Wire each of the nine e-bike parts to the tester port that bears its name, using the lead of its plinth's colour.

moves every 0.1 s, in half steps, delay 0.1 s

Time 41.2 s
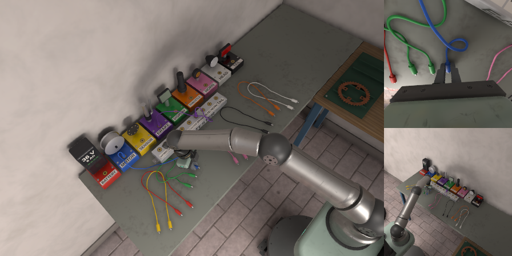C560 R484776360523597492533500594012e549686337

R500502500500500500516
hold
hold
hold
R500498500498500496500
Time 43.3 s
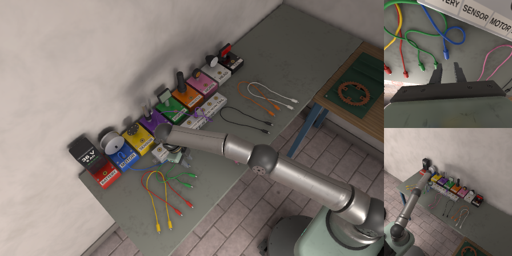C560 R476767362528595488537500593028e542703335

hold
R500504500500502502500
hold
hold
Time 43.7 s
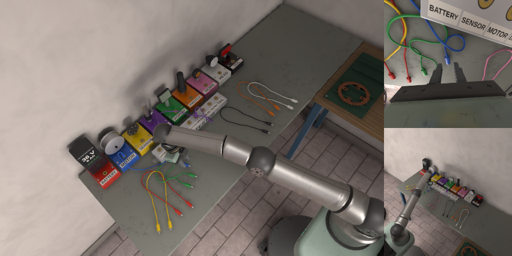C560 R474769363525596489539500592028e542704335

R498512502500496500500
R498524502500494500500
R498530500500496500500
R498530500500496500500
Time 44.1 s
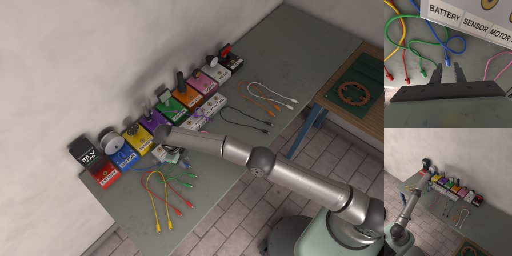C560 R474771363526596490537500593028e542705335

R500522500
R500512500
hold
hold
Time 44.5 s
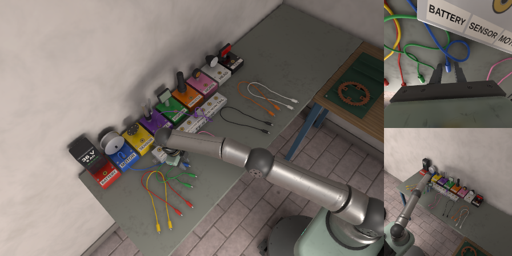C560 R473776363526596490536500593028e541707335

hold
R500500500500500500472
hold
hold
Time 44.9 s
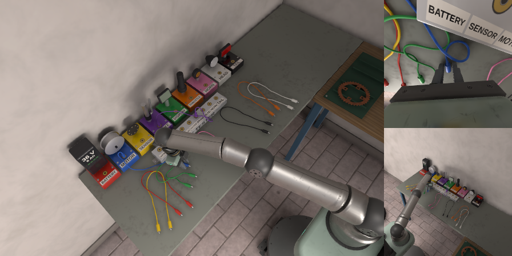C560 R473776363526596490536500593013e541708335

hold
R502498500
R508488497
R516476496
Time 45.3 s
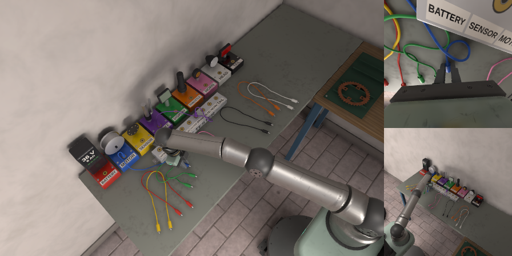C560 R474776363526596490536500593012e541707335

R533476490500498500500
R548486484
R543504487
R527520491
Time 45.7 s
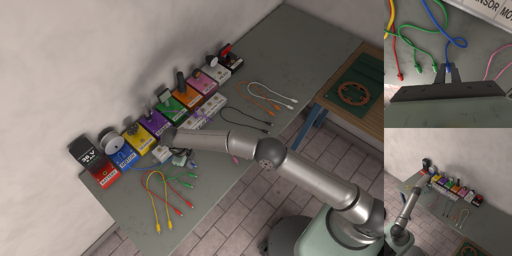C560 R482772360526596491535500594012e547691336

R511524495
R504514500
hold
hold
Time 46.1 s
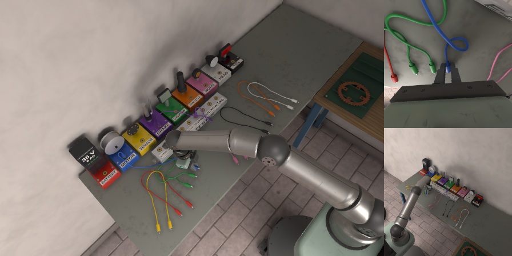C560 R484776359526596490535500594012e549688336

hold
R500500500500500500516
hold
hold
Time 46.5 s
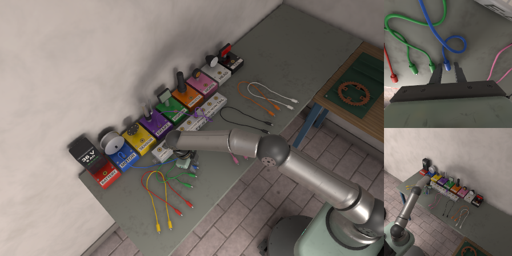C560 R484776360526596490535500594028e549688336

hold
hold
R500500500497500494500
R500498500494500487500
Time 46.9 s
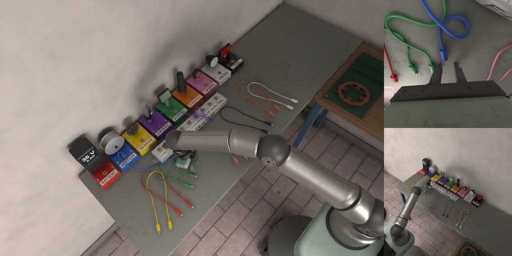C560 R484776360526596490535500594028e549688336

R500500498494500485500
R502500498494500485500
R502500498497500488500
hold
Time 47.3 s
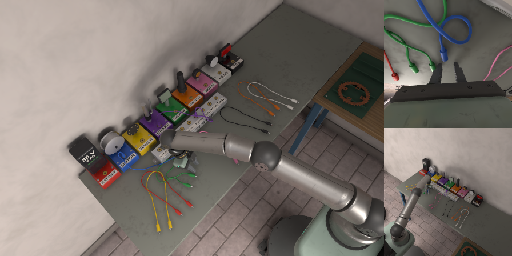C560 R484776359537592486535500594028e545698336

hold
hold
hold
R492472503500500502500
R481446506501500506500
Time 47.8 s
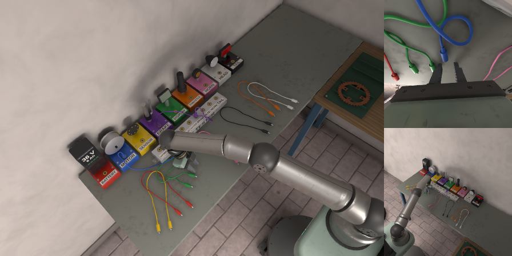C560 R484776359538592486535500594028e544700336

R461454509503502512500
R449480512506502513500
R463502509505502509500
R484510504
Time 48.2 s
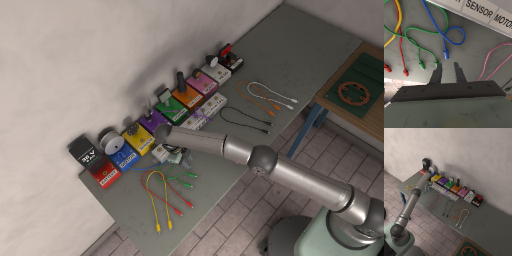C560 R477767361531594488536500593028e542704334

hold
R498504500
hold
hold
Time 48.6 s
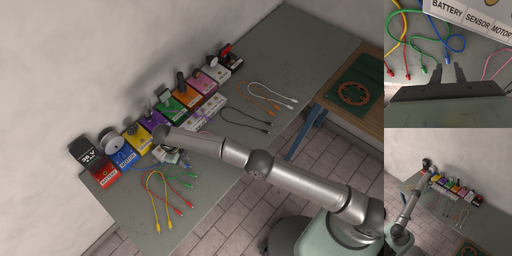C560 R475769362529595489536500593028e541707334

R500512500500498502500
R500524500500498504500
R500530500500498504500
R498528500502498504500
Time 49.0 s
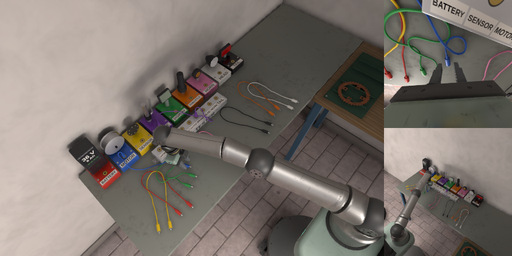C560 R475771362528595489536500593028e541706334

R498522500502498504500
R500512500
R500504502
hold
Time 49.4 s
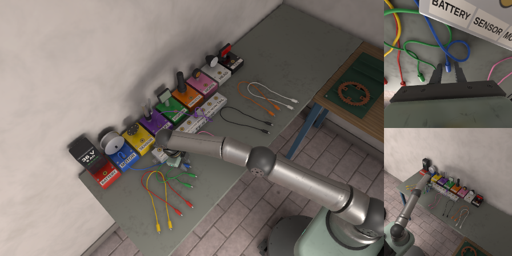C560 R475776362526596491534500594028e542704334

hold
hold
R500500500500500500471
hold
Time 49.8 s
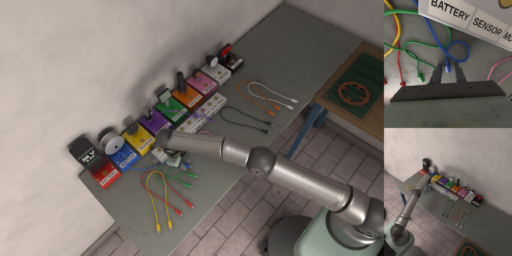C560 R474776362526596491534500594023e542704334

hold
hold
R504494500
R510482499500498500500
R526476501500494500500
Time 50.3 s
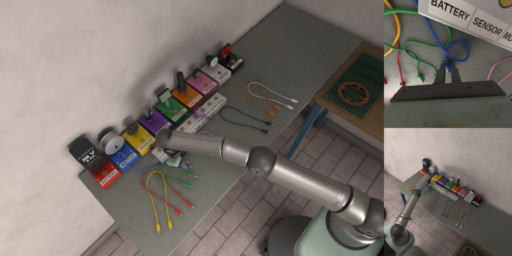C560 R475776362526596491534500594012e542703335

R544480501500492500500
R546496500
R534514500498498500500
R518524500
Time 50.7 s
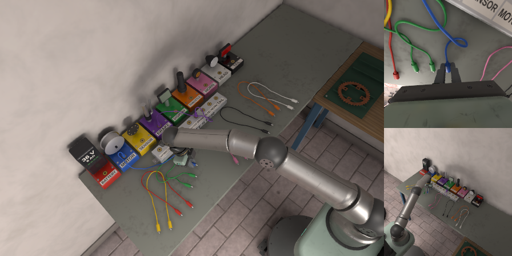C560 R483772362526596492530500595012e548689336

R506516501
R502510500
hold
hold
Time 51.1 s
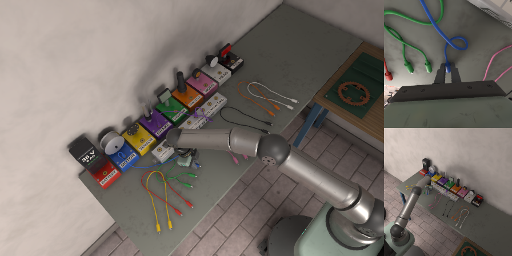C560 R485776362526596491530501595012e549688337

R500500500502500500516
hold
hold
hold
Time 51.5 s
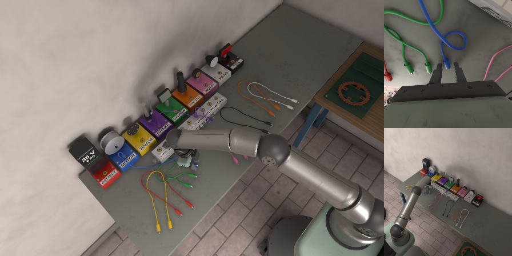C560 R485776362526596492530500595028e549688337

hold
R500498500497500494500
R500498500496500486500
R498500500496500484500
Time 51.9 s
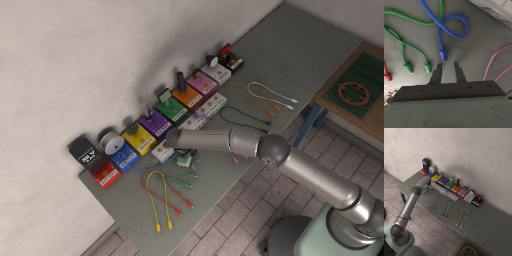C560 R485776362528596491530500595028e548689337

R500500500496500484500
R502500500497500488500
hold
hold
